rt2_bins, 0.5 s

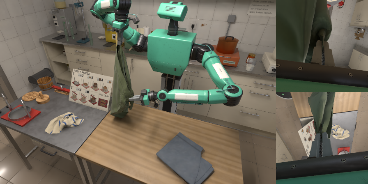R 491 -196 657, 1 -13 -99, 100 8 0, 3. L 546 -107 321, 24 -93 -27, 97 25 -1, 3. Camera 1311 291 985, -74 -34 -58, -41 91 0

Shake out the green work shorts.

0 128 126 117 128 128 199 244 126 171 145 161 138 139 255
